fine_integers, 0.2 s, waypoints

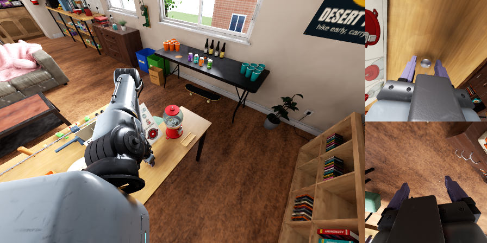R 602 -233 128, 0 0 -100, 0 -100 0, 94. L 10 448 23, 0 0 -100, 77 -64 0, 49. Base. Head 80 50. Camera 173 76 868, 11 63 -77, 98 -18 0
60155,-23302,12842,31415,0,6,9400,1037,44763,2339,28470,13271,50,4853,0,0,0,13945,8767

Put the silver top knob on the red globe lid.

60150,-23307,12840,31416,-1,5,9400,1051,44794,1701,28478,13264,47,4853,-2,2,0,13939,8768
